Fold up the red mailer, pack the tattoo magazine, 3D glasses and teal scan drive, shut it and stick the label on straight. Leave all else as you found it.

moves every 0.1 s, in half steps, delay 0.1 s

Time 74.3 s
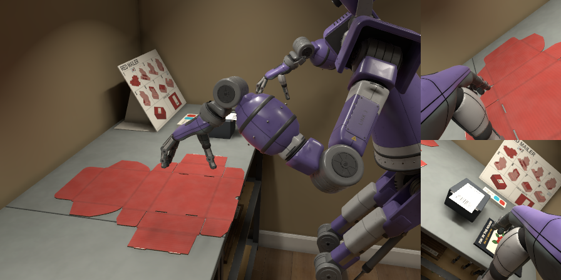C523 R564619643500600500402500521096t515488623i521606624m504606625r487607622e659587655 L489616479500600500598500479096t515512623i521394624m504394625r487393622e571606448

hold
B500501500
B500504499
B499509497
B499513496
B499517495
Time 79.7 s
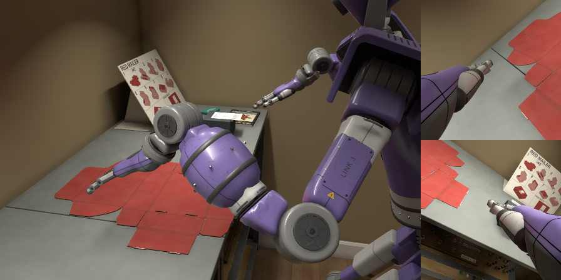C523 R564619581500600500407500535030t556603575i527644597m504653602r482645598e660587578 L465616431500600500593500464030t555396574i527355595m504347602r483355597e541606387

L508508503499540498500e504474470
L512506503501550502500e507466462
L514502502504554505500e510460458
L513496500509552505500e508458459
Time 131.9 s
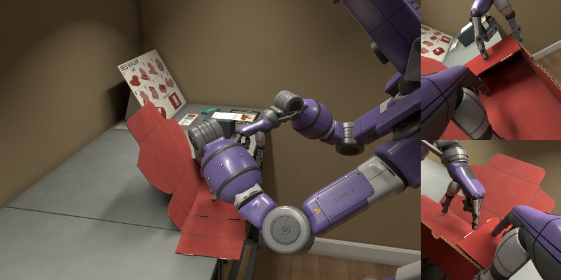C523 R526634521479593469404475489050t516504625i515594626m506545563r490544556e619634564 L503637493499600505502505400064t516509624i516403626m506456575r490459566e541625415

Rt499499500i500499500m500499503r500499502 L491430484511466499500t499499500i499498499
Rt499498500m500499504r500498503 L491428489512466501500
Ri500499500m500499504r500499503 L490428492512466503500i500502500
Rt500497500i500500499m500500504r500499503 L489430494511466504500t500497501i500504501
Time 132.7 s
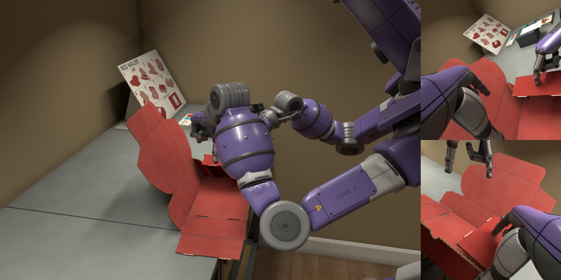C523 R526634521480593469404475489056t515499625i515596625m506544571r490540563e619634564 L499609489490598517547520414056t515502626i515405626m506456573r490460565e538619413

L495480502503488503500t500501500
Lt500491501i500509501m500500499r500500499
Ri499499500 Lt500499499i500500499m500500501r501500500
R500500500500500500500 L500500500t500497500i500505500m500500499
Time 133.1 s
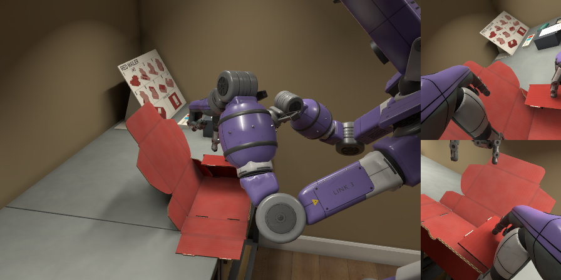C523 R526634521480593469404475489059t515497624i515598625m506544574r490540566e619634564 L497602490486597519556524421048t515497626i515411627m506456573r490460565e536616415

Lt500487500i501515500m500500497r500500498
Ri500499500 Lt501471498i502528498
Lt502473497i502524497m500500497r500500497
Ri500498500 Lt501484497i501512498m500500497r500500497
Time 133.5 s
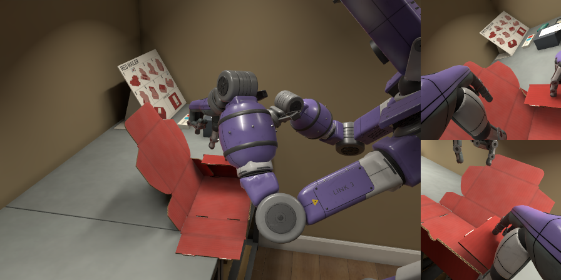C523 R526634521479593469404475489059t515497624i515597625m506544574r490540566e619634564 L497602490486597519556524421018t516477625i517432625m506456571r490460563e536616415

Lt499511500i498487501m500500502r500500503
Li498483502m500500502
Ri500498501 L498498501500498500500t499510501i498490501m500500502
L498492501501494502500t500501500m500500503
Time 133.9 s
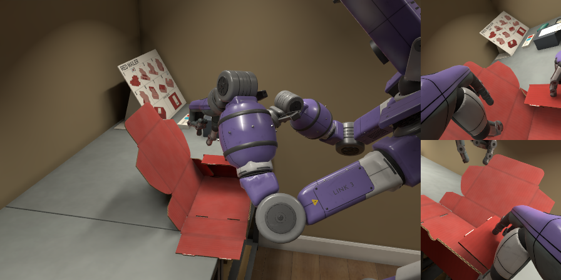C523 R526634521479593469404475489058t515497624i515597625m506544574r490540566e619634564 L497602490486597519556524421026t515481624i515424626m506456571r490460566e536616415

L498486501503492501500t500504500i500498499
L496486502503492501500t500503500i500497500
Ri500497500 L496486502501492502500t500505500i500496500
L496488502501492502500
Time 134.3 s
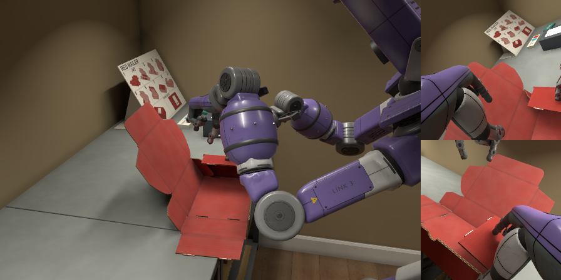C523 R526634521479593469404475489058t515497624i515597625m506544574r490540566e619634564 L497600490484597520560526424031t515484624i515421625m506456574r490460566e535615416

L496486502503492501500t500505500i500496500
L499486503503492501500t500505500
L495474504503486503500t500505500i500496500
R500504500i500497501 L491456504504476505500t500508500i500492500
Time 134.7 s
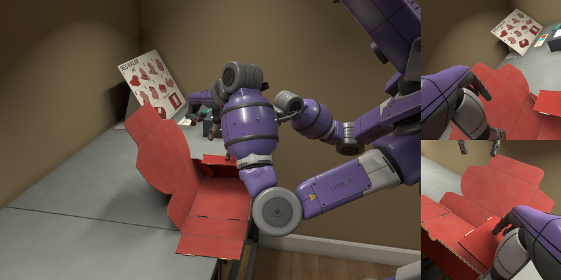C523 R526634521479593469404475489058t515497624i515597625m506544574r490540566e619634564 L496597490482596520564527428037t515489624i515417626m506456574r490460566e535614417

L491458504504478505500t500507500i500492500
hold
hold
hold
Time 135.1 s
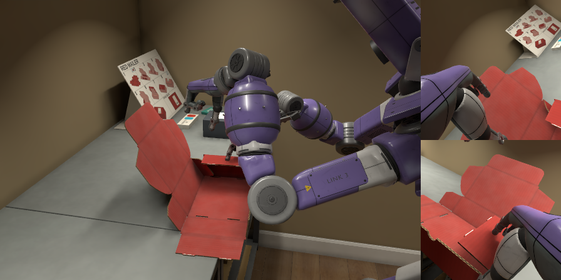C523 R526634521479593469404475489058t515497624i515597625m506544574r490540566e619634564 L495590491477595520572531438050t515497624i515409626m506456574r490460566e532610421

L493498503500498500500t500499500
L456496520500494500500t500497500i500501500
L419492539500490500500t501491500i501507500m500500499r500500499
L400490550500488500500t500497500i500504500m499500500r499500500
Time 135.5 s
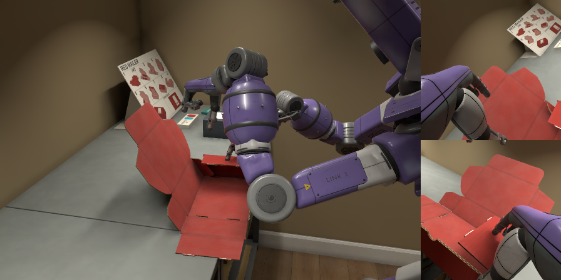C523 R526634521479593469404475489058t515497624i515597625m506544574r490540566e619634564 L488589494477595519574530440048t515496624i515410626m506456574r490460566e531607425

L398490551500488500500t500492500i500507500m500500499r500500499
L399490548500488500500t500501500i500501500m500500501r500500501
L401492548501486502500t500499500i500501500
L414508542501488502500t500501500
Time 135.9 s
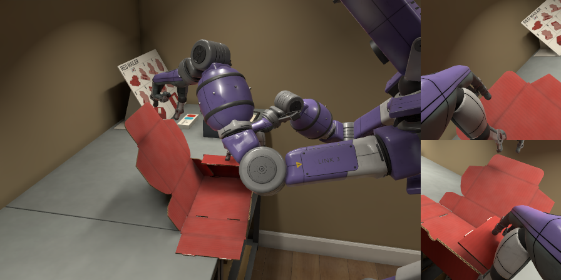C523 R526634521479593469404475489058t515497624i515597625m506544574r490540566e619634564 L467587504477596517579528446039t515490624i515416626m506456574r490460566e529595439

L432526533499492503500
L456542520
L487544506502498504500
L524524491
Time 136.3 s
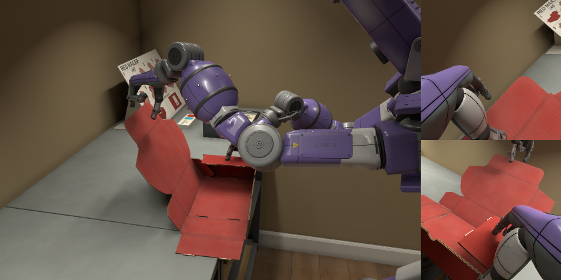C523 R526634521479593469404475489058t515497624i515597625m506544574r490540566e619634564 L455593510476596515582528450039t515490624i515416626m506456575r490460566e530594444

L552494485502498504500
L564476486502500505500
Ri499497500 L569472488504500505500
L569472488503500503500
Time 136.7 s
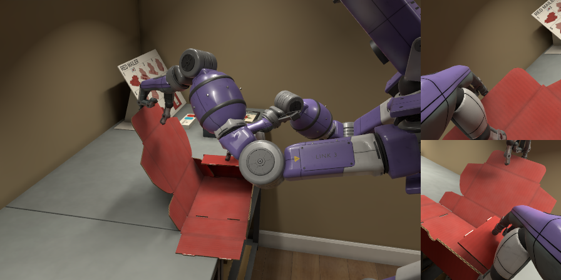C523 R526634521479593469404475489058t515497624i515596625m506544574r490540566e619634564 L466591508472595517581533451040t515490624i515415626m506456575r490460566e530602438

L569478488502500504500i500501500e501512478
L571482487502500504500
Ri500497501 L569486488503500503500
L570488490
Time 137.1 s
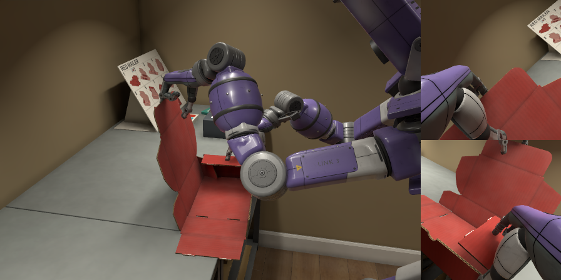C523 R526634521479593469404475489058t515497624i514596625m506544574r490540566e619634564 L479587505469593518580536452039t515490624i515415626m506456575r490460566e531604434

L574490488501500502500
L574494488502500504500
L568500489502500504500
Rt500501500 L545502493
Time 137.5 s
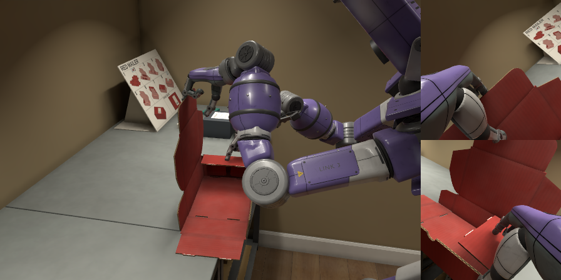C523 R526634521479593469404475489059t515496624i515597625m506544574r490540566e619634564 L494585503466592521579540453039t515490624i515416626m506456575r490460566e532608433

Ri500495501
hold
hold
hold
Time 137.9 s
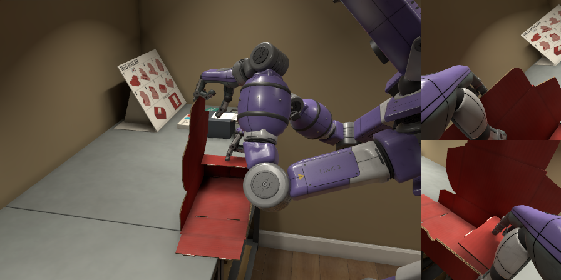C523 R526634521479593469404475489058t515497624i515597625m506544574r490540566e619634564 L499585502465591521578541453039t515490624i515416626m506456575r490460566e532609433

R506506499504502500500t499498501i500498501
R512510501507502501500i500499501
R512512508509488505500t500493499i501504500
R507512515510474507500t501497499i501501500
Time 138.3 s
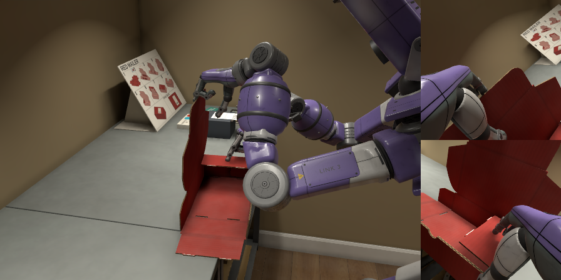C523 R527635521478593472404474489062t514494625i515600625m506544574r490540566e620635564 L499585502465592521579540453039t515490624i515416626m506456575r490460566e532609433

R500510520509466509500t501495498i501503499
R494506520509464509500t500498500i500499500 L500500500
R491504519509464511500t500498500i499500500
R490504516508464512500t500502501i499496501
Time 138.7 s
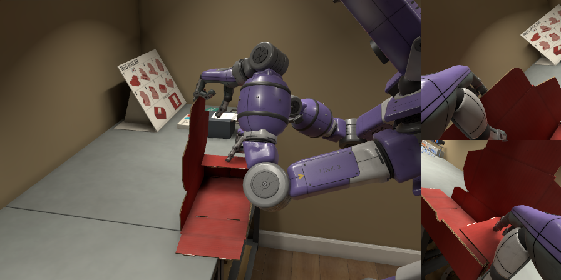C523 R527636525478594473412469463070t515489623i516605624m506544574r490540566e622631569 L499585502465592521579540453039t515490624i515416626m506456575r490460566e532609433

R487506515508464512500t500501501i499497501
R486504513508466512500i500495501
R485504511506468513500t500502500i500496501
R485504507505470511500t500504501i500495501
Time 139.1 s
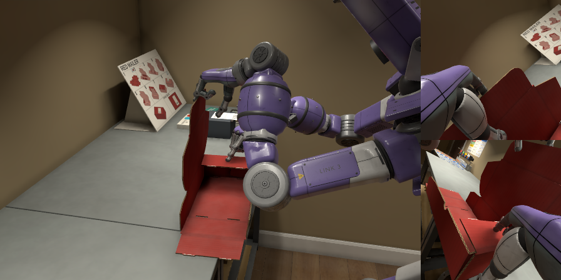C523 R525637528476593472429463440068t515490623i515603624m506544574r490540566e619628570 L500585502465592521579540453039t515490624i515416626m506456575r490460566e532609433

R487502506504472509500t500505502i500493502
R486502504501474506500t500508502i500489502m500500498r500501498
R486502502499476503500t500510502i500487502m500500497r500500497
R486502502498476501500t500505501i500492502m500500497r500500497
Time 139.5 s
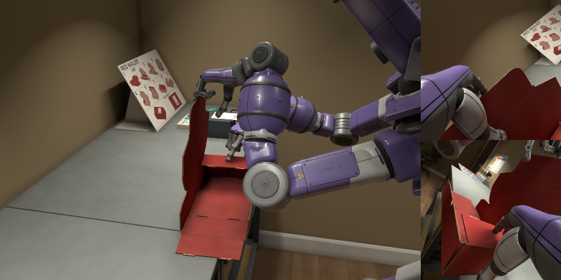C523 R522637529475592468445460427058t515497625i515597626m506544573r490541565e612626568 L500585502465592521579540453039t515490624i515416626m506456575r490460566e532609433

R488502503498476501500t500505501i500491501m500500497r500500497
R489502501499478503500t499500500i500496500m500500497r500500497
R489500501498480501500t500502500i501494500m500500497r500500497
R488500499498480501500t500497499i501499500m500500497r500500497
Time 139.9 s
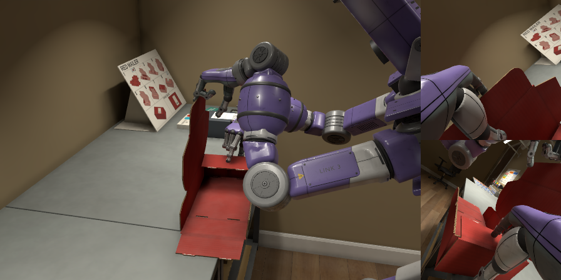C523 R519637529480590463459457419049t515503627i515590626m506544569r490540561e605623565 L499585502465592521579540453039t515490624i515416626m506456575r490460566e532609433

R488500499498478501500t500499499i500499500m500500497r500501498
R490500498498480501500i500499500m500501498
R492498497500484500500t500501500i500498500r500501500
R494498496500486500500t500502500i500497500r500501500
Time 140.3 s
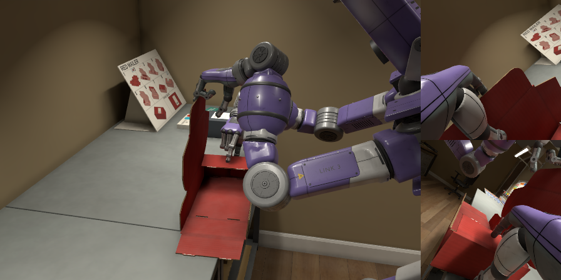C523 R518637529485589458472455415049t515502626i515589626m506544565r490541558e598619562 L499585502465592521579540453039t515490624i515416626m506456575r490460566e532609433

R496498495502490499500
R498498495504492498500t500502500i500497500
R498500495504492500500t500505500i500495500m500500499r500501499
R498498495503492501500t500502500i500497500r500501498
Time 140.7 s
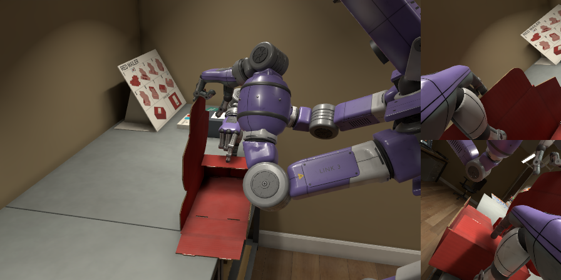C523 R517636528489590458479456413046t515505626i515586626m506545565r490542558e594617560 L499585502465592521579540453039t515490624i515416626m506456575r490460566e532609433

R498498495502492499500t500505500i501495500m500500498
R497498493504492498500t500502500i501497500
R497498493504492498500t500505499i501495499
R498498495502492499500t501506499i501493499r500500499
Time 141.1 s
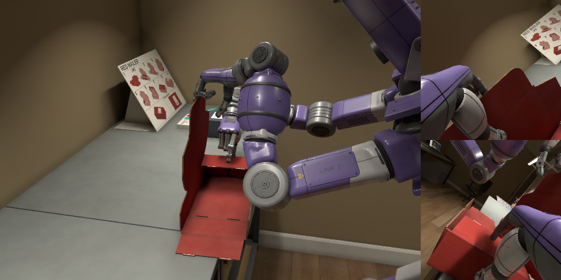C523 R516635527491591459483458411040t515509626i515583626m506545563r490543557e592615559 L499585502465592521579540453039t515490624i515416626m506456575r490460566e532609433

Rt501508499i501491499
Rt500510499i500489499
Rt500510498i501488498
Rt500511498i501488498
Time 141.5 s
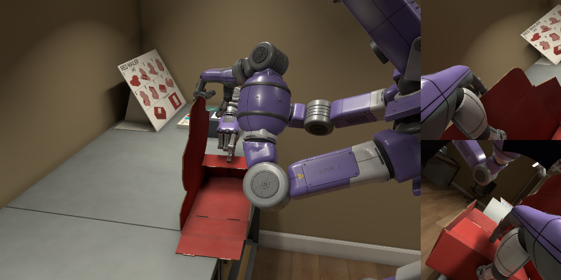C523 R516635526493591459486458410027t516517625i515574625m506545563r490543556e590613558 L499585502465592521579540453039t515490624i515416626m506456575r490460566e532609433

Ri501491499
Rt500505499i500496500r500500501
Rt500504500m500500501
R502500499t500502500i500498500m500500502r500499502
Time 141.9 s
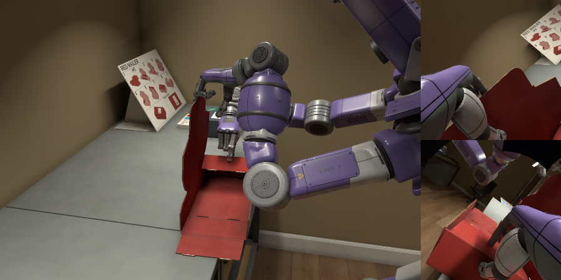C523 R516635526493591459486458410020t515522624i516569625m506545563r490543556e590613558 L499585502465592521579540453039t515490624i515416626m506456575r490460566e532609433

Rt500501500i500499500m500499503r500499503
Rt501500500i500500501m500499504r500499503
Rt500499500m500499504r500499503
Ri500501500m500500504r500499503
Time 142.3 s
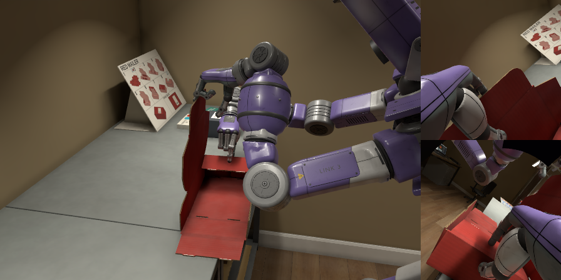C523 R516635526493591459486458410020t515521624i515569625m506544567r490542559e590613558 L499585502465592521579540453039t515490624i515416626m506456575r490460566e532609433

R499502498509500500500m500500502
R498504495523500496500i500502500m500500502r500499503
R498504492531500495500m500499503r500499504
R498506492533500496500i500502500m500499503
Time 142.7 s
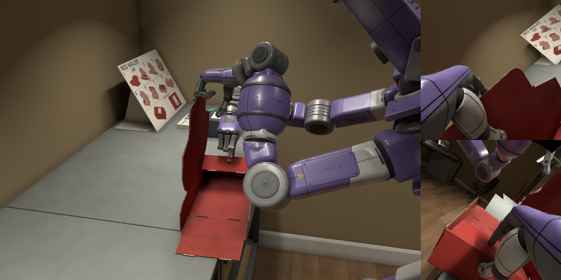C523 R516635526494595469486468406021t515521624i515571625m506543571r490540563e589612559 L500585502465592521579540453039t515490624i515416626m506456575r490460566e532609433

R499508494533500496500t500502500i500499500m500501503
R500510496532500494500t500506499i500494499m500501500r500501500
R498512496534500493500t500507499i500493499m500500497r500500497
R498514496535500495500
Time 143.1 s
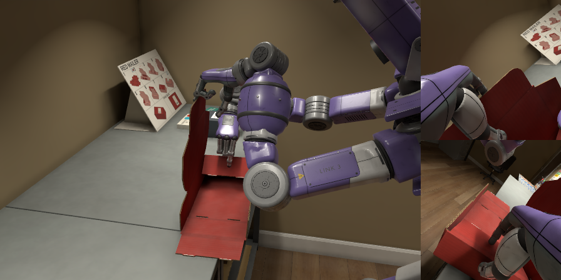C523 R516637526498600492485492401019t515523624i515571625m506543573r490540565e587608558 L500585502465592521579540453039t515490624i515416626m506456575r490460566e532609433

R499516498535502495500m500500497r500500497
R499520498535502495500m500500497r500501498
R499524498534500493500m500501498r500501498
R500526500532500494500t500503500i500499500m500501498r500501498
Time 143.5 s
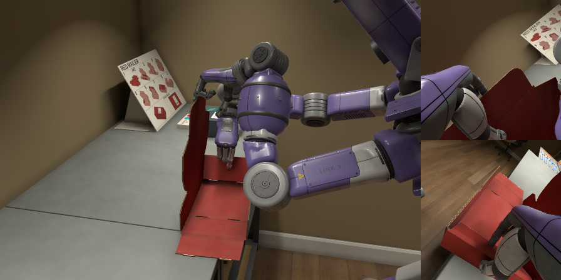C523 R516639526501599515484515402014t515525623i515567624m506543569r490541562e585606557 L500585502465592521579540453039t515490624i515416626m506456575r490460566e532609433

R501522502525500497500
R501514502514500498500t500505499i500497500
hold
Rt501505499i501496500
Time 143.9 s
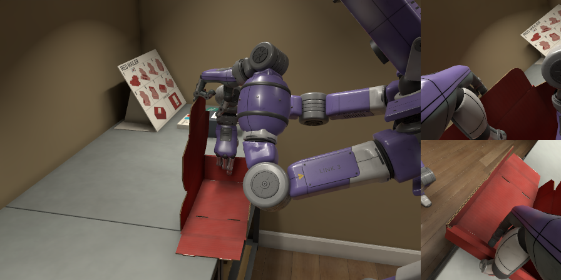C523 R516643527504595532485533407013t515527623i515566624m506544567r490542560e583605554 L500585502465592521579540453039t515490624i515416626m506456575r490460566e532609433

Rt501506499i501494499m500500499r500500499
R500502504t501508499i501493499
R501500506498500501500t501509498i501492498m500500501
R502500508t500510498i501491498r500500501
Rt500512497i501488497
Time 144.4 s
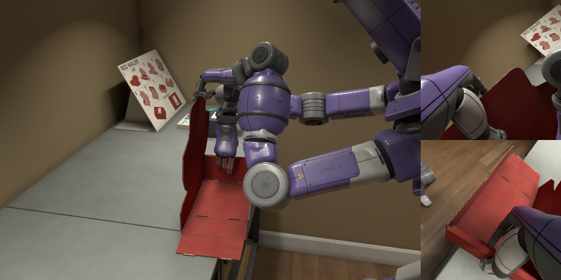C523 R517643527504595532485532406011t516528624i516565625m506544567r490542559e583605555 L499585502466592521579540453039t515490624i515416626m506456575r490460566e532609433

Rt501513497
Rt501514496i502486496
hold
Rt502516495i503484495m500500499r500500499
hold
Rt502518495i503482495
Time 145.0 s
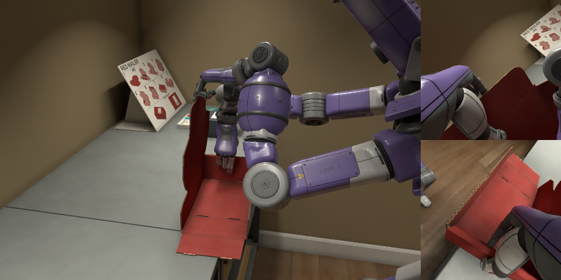C523 R517643528504595531485531406010t516529624i516565624m507544567r490542559e583605555 L499585502465592521579540453039t515490624i515416626m506456575r490460566e532609433

Rt501519494i502481494m500500499r500501499
Rt501520493
Rt502521493i503480493m500501499
Rt503522492i504479492m500501499r500500499
Rt503523492i504478492
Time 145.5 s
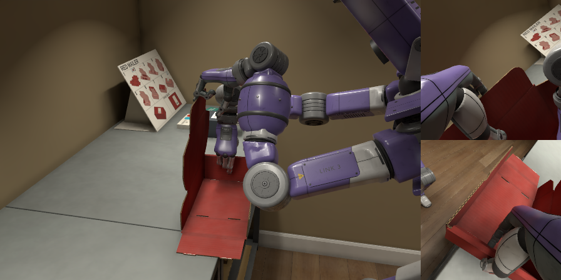C523 R517643528504595531485531406010t515529624i515564625m507544565r490542558e583605555 L499585502465592521579540453039t515490624i515416626m506456575r490460566e532609433

Rt503524491i504477491m500500499r500500499
Rt502525491i504476491
Rt502526490i503476490m500500499r500501499
hold
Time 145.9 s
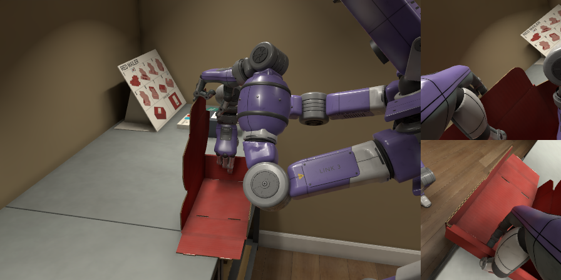C523 R516643528503595531485531406008t517531623i519562625m507545564r490543557e583605555 L499585502465592521579540453039t515490624i515416626m506456575r490460566e532609433

Rt501526490i503476490m500500499r500500499
Rt502522491i503483493
R500496500i503482493e500492504
R500494500t501523491i502481492
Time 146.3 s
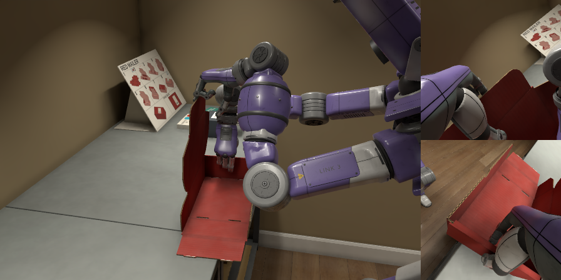C523 R517643528504595531485532406000t517536622i518556623m507545563r490543556e583605555 L499585502466592521579540453039t515490624i515416626m506456575r490460566e532609433

Rt502524490i504479491
R500498500
Ri503477490
hold
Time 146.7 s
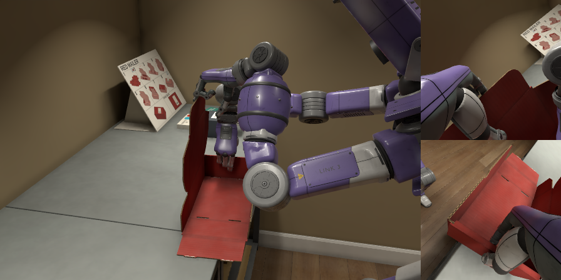C523 R517642527504595531485531406000t516537623i516556624m507545563r490543556e583604555 L499585502465592521579540453039t515490624i515416626m506456575r490460566e532609433

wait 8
R501500502
hold
hold
R500506500502500499500
R500514500t503519492i503482492
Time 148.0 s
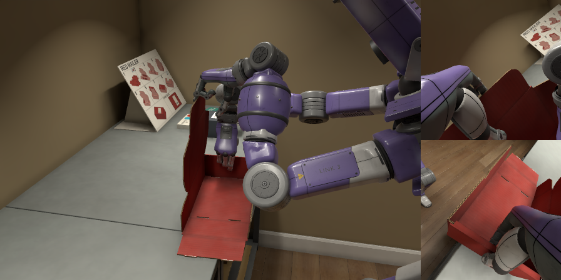C523 R517642528504595531485531406000t516537623i516556624m507545563r490543556e583604555 L499585502466592521579540453039t515490624i515416626m506456575r490460566e532609433

R500518500504500498500t502516494i502486494
R501522502t502514495i502489496
Rt501513496i501492497
R502518504502500499500t501512496i501494498
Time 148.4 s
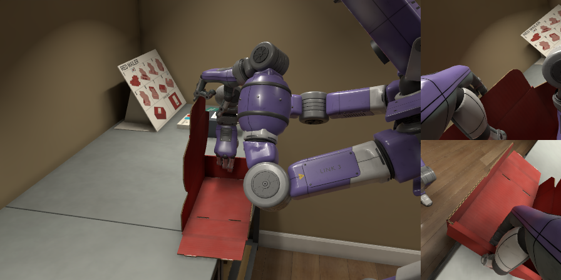C523 R517644527504595532485533407000t516535623i517555623m507545563r490543556e583604555 L500585502465592521579540453039t515490624i515416626m506456575r490460566e532609433

Rt501511497i500496499
hold
Rt501510497i500496499
Rt501511497
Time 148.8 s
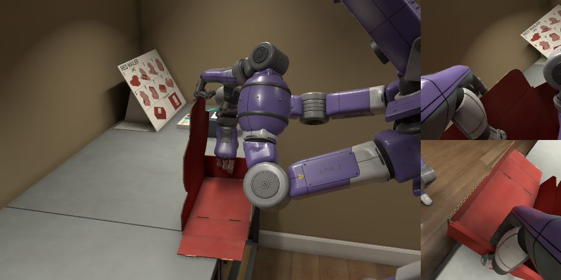C523 R517644528504594533485533407000t516535623i516556624m507545563r490543556e583605555 L500585502465592521579540453039t515490624i515416626m506456575r490460566e532609433

Ri500496499
R498500501500500500500
hold
R500502500
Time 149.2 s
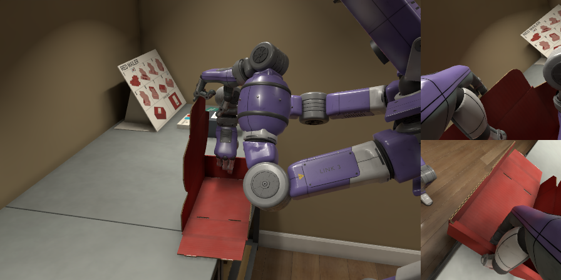C523 R516644528504594533485533407001t516535624i516556624m507545563r490543556e583604555 L499585502465592521579540453039t515490624i515416626m506456575r490460566e532609433

hold
R500500500
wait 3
Rt502509497 L497494499
Rt501504499i500498500 L482468489
Rt499500500i500501500 L465446472500502500500t500503500i500497500
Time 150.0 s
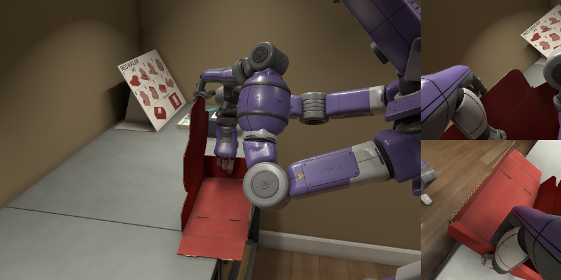C523 R516644528504594533485533407001t516535624i516557624m507545563r490543556e583604555 L499584502466592521579540453039t515490624i515416626m506456575r490460566e531607433

Rt500499500 L465456443501508502500t500504500i500496500
R500496500t500501500i500499500 L473484418503512503500t500503500i500497500
R500470500t500500499i500501500 L478512404503514503500t500506500i500494500
R501442502500502500500 L479526402503516503500t500503500i500497500
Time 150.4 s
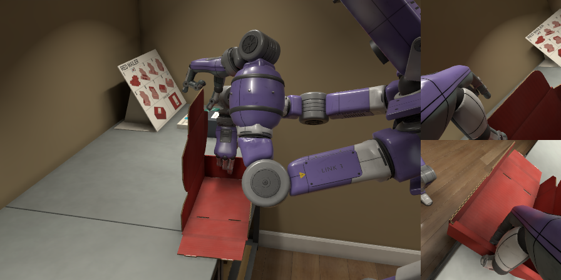C523 R517643528504594533485533407003t516533624i516558625m507545563r490543556e583603555 L492577488466591524575542449045t515494624i515412626m506456575r490460566e531607420

R500440496496508502500t500494500i499507500m500500502r500499501 L480532404502516504500t500508500i500493500
R496452486490514502500t499497500i499504500m500498504r500499504 L480532404502516504500t500504500i500497500
R494464481485522505500t499492500i499509501m500499506r500499505 L479532406503516501500t500508500i500493500
R492474477481528506500t500497501i500505501m500500504r500499505 L478534404503516501500t500503500i500497500
